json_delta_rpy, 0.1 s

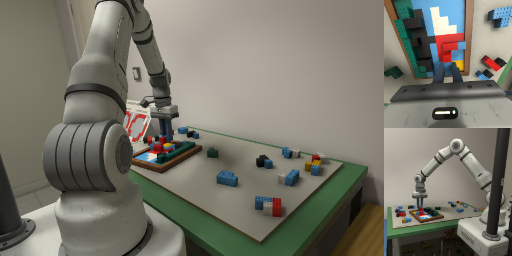R 473 373 75, 0 0 -100, -17 98 0, 18. Base. Camera -61 -403 363, 63 73 -27, 74 -67 -8

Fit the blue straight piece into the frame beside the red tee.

{"arm": {"position": {"x": 0.1, "y": 0.2, "z": -3.1}, "grip": 0.10}}
